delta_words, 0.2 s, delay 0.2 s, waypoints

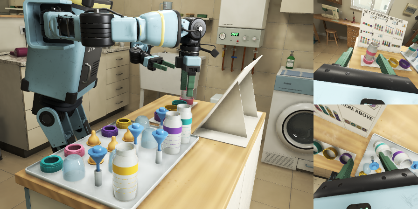R 115 247 952, -1 100 0, 15 0 -99, 75. L 72 255 1417, 84 18 -51, -52 1 -85, 74. Base. Camera 416, 1 31 95, 100 -5 0

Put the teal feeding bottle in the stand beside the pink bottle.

R left 9 down 14 near 66 tipnear 1 L right 0 tipaway 0 B500500500
